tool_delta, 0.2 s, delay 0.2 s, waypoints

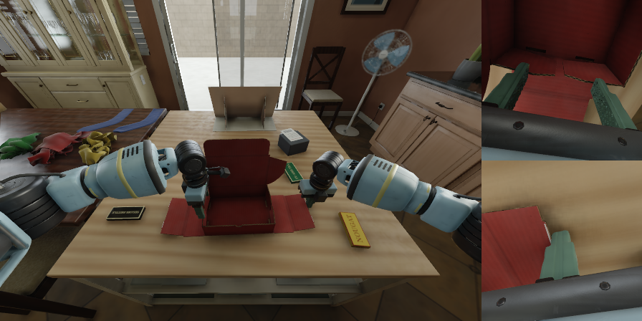R 266 545 353, 0 100 0, 100 0 3, 0. L -128 479 311, 1 100 -1, 0 -1 -100, 78. Base. Head 0 42. Camera 560, 0 67 74, 100 0 0

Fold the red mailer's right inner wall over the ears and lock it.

R501480475521516502500 L498501515499500500501 B500500500 E499500
